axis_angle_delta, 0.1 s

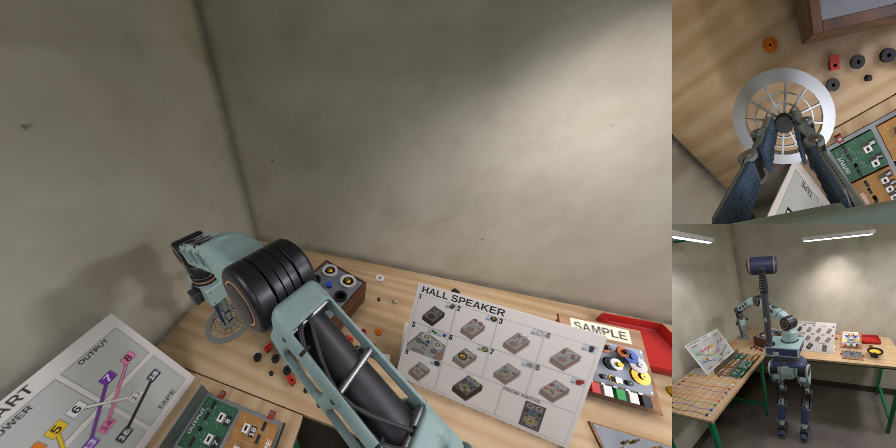R 296 601 944, 0 0 -100, -31 -95 0, 22. Base. Head 17 35. Camera 4 161 1574, 79 23 -57, 29 -96 0

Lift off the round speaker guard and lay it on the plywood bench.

position: 0.0 0.1 -5.0; rotation: 0.17 -0.02 -0.99 2.9; gripper: 1.3
base: 0.0 0.0 0.0
